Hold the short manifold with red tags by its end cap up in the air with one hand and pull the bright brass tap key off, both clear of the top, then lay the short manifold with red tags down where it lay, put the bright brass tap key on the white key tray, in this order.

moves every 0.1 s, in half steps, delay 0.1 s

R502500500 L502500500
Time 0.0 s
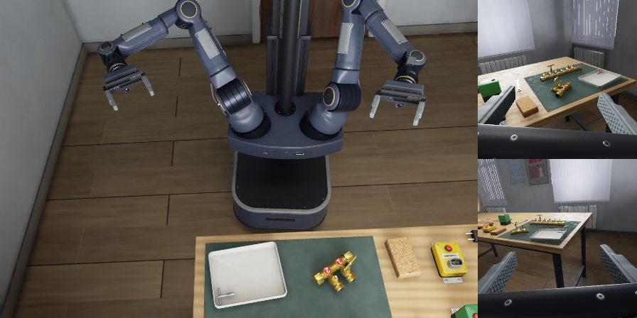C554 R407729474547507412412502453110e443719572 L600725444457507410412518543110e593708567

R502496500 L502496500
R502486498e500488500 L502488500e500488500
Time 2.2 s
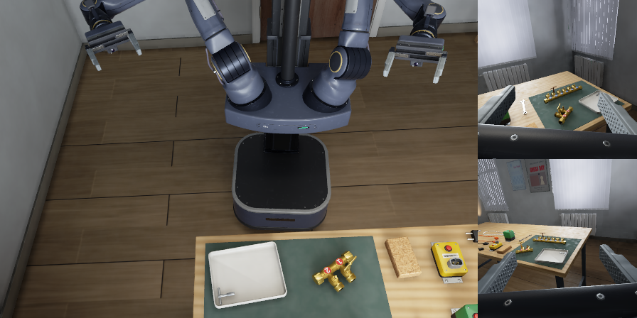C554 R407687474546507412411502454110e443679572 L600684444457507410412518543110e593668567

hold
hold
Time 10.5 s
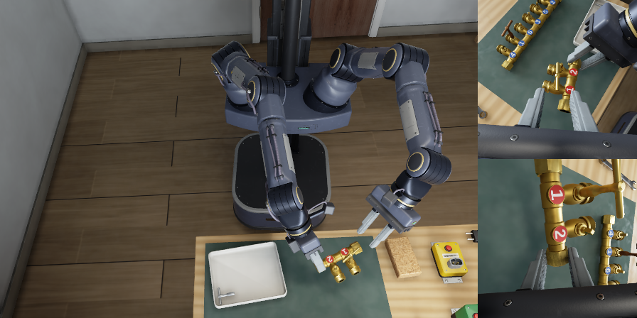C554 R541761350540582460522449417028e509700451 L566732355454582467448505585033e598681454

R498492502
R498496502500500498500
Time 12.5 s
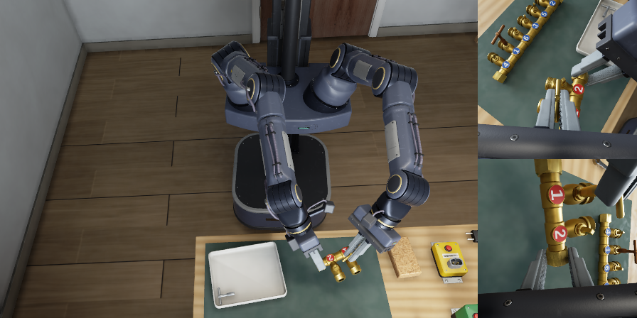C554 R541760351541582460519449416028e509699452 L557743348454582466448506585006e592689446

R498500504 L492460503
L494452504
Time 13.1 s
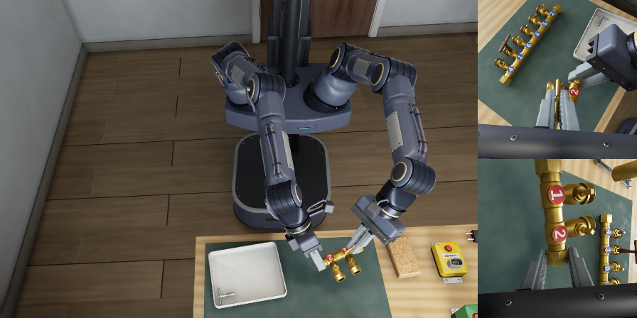C554 R541760351541582460519450416028e509699452 L557732349454582466448506585006e591687447

hold
hold
R500504502498496502500
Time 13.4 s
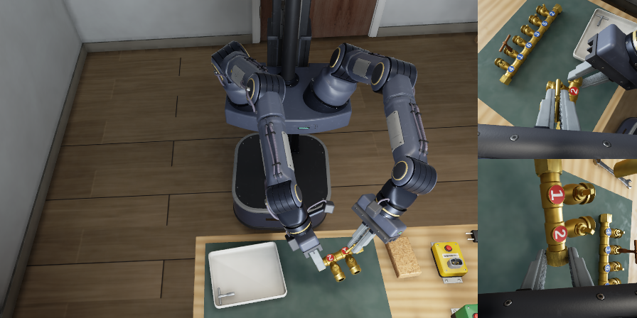C554 R541760351541582460519450416028e509699452 L557732349454582466448506585006e591687448

R500516500496490506500
R502536496493482513500
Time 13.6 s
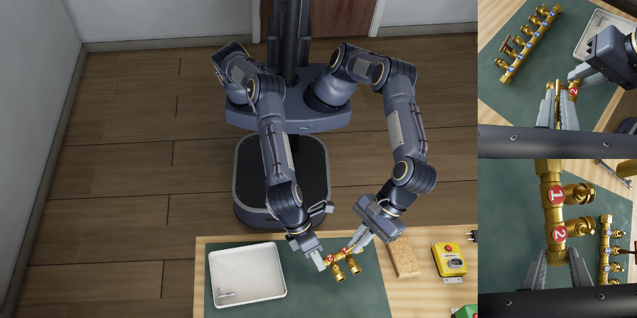C554 R541761351541582460521449416028e509699451 L557732349454582466448506585006e591687448

R501552492491476519500
R501556492491474521500
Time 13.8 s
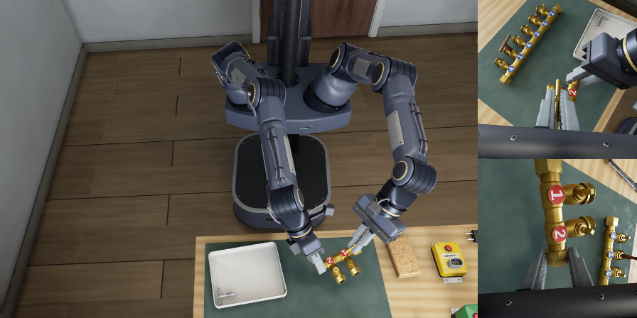C554 R541765350539584461530449420028e509702450 L557732349454582466448506585006e591687448

R501552492491478517500
R502542496493484511500
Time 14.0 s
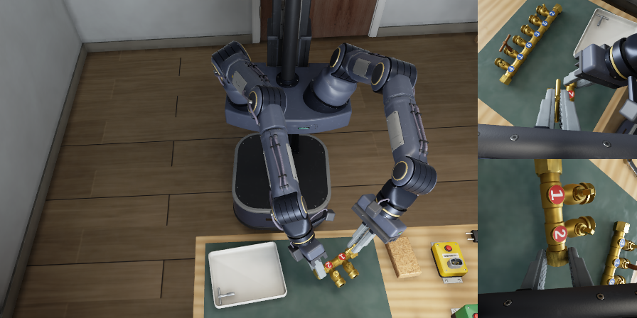C554 R541772349535586462542450424028e510707448 L557732349454582466448506585006e591687448

R500534500496492504500
R498522502
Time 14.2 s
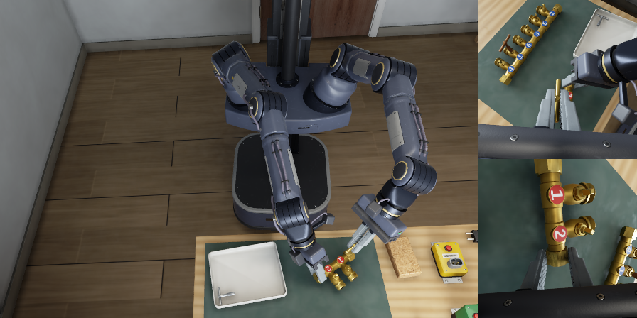C554 R542776348534586462547450428028e510711447 L557732349454582466448506585006e591687448

R498516502500500502510
hold
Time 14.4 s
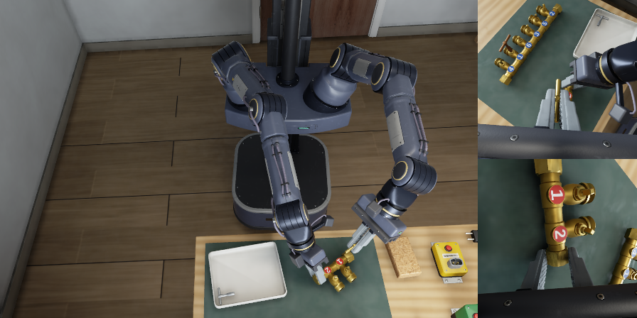C554 R542779348533586462548450428028e510713447 L557732349454582466448506585006e591687448

hold
hold
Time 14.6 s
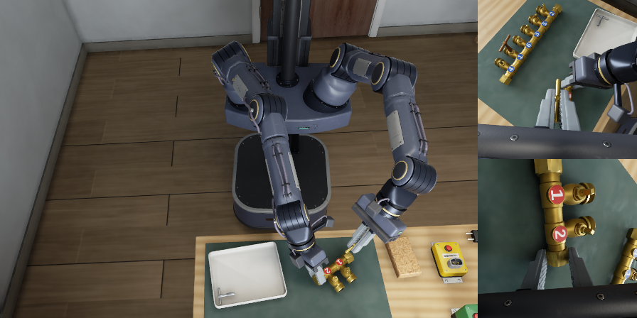C554 R542779348533586462548450428028e510714446 L557732349454582466448506585006e591687448

hold
hold
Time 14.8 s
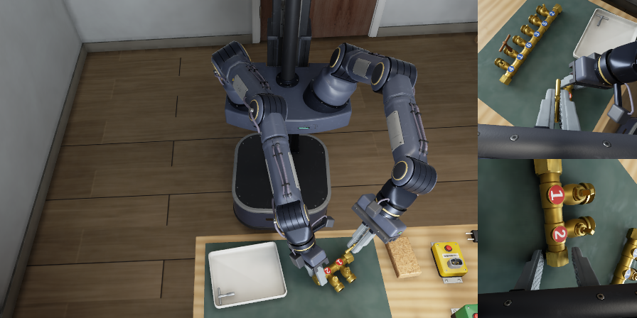C554 R542779348533586462548450428038e510714446 L557732349454582466448506585006e591687448

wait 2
R488488507
R477474510 L498500502
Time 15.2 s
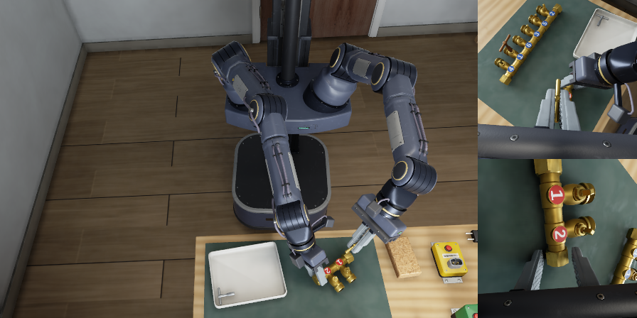C554 R542779348533586462548450428038e510714446 L557732349454582466448506585006e591687448

R457460509e486464507 L486504503500496500500
R441460510e480462507 L468514504498492502500
